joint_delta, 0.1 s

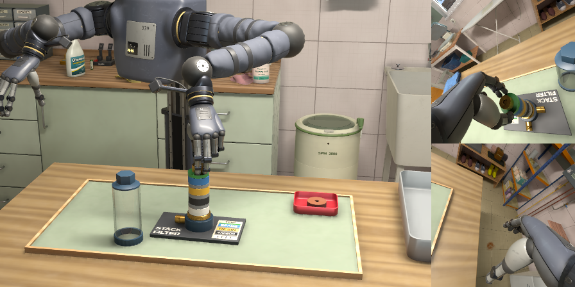R joints 80 15 -71 92 -135 94 -112, 593 8 242, 0 0 -100, 100 0 0, 96, tips 15 -12 123, 21 106 124, 4 106 125, -13 107 122, -28 104 102. L joints 106 80 -113 98 56 -69 75, 527 540 176, 0 -1 -100, -67 -74 1, 39, tips 15 -20 124, 23 -74 126, 6 -74 125, -10 -40 66, -21 -39 59. Torso joints 749. Base. Camera 1605 1353 693, -77 -55 -33, -58 81 0

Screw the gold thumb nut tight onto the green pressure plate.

R500500500499500499499500 L490411491448513337756501t500500500i500500500m500500500r500500500l500500500 B500500500
